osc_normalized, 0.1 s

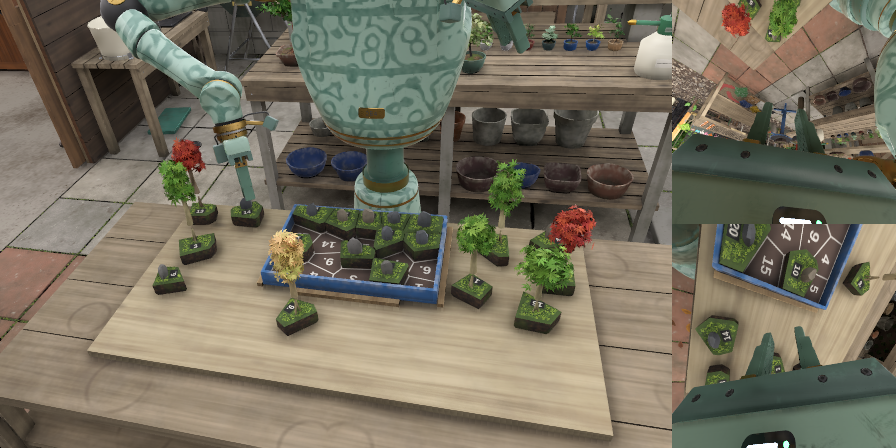R 354 -232 158, 30 21 -93, 78 51 36, 30. L 293 276 462, -29 40 -87, -81 -59 0, 32. Base. Camera 1210 227 794, -75 -24 -62, -24 97 -9

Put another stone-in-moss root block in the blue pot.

[-0.090, -0.071, -0.032, -0.063, 0.094, -0.051, 0.46, 0.000, 0.000, 0.000, 0.000, 0.000, 0.000, 0.41, 0.000, 0.000, 0.000]
